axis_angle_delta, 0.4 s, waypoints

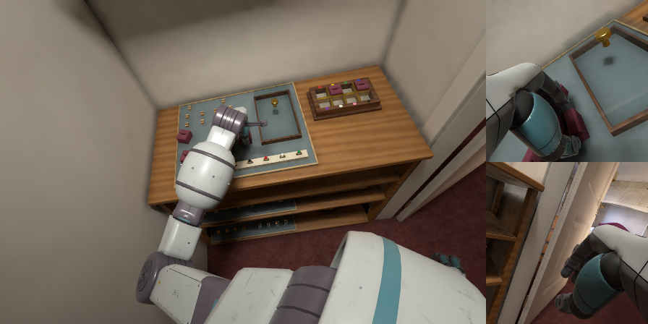R 428 -70 623, 56 13 -82, 83 -17 53, 30, tips 21 33 154, 30 83 155, 6 83 154. L 516 671 852, 3 2 -100, -80 -60 -4, 41, tips 22 -27 153, 30 -87 155, 6 -88 154. Base. Camera 61 249 1604, 38 40 -83, 51 -84 -18

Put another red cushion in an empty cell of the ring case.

right position: 0.1 -0.1 0.1; thumb: 0.1 0.0 -0.1; index: 0.0 -0.1 0.0; middle: 0.0 0.0 0.0
left position: 0.7 -0.7 7.3; rotation: 0.01 -0.01 -1.00 12.1; gripper: 2.6; thumb: 0.1 -1.7 -0.4; index: -0.1 1.3 -0.3; middle: 0.0 0.7 -0.2
base: 0.0 0.0 0.0
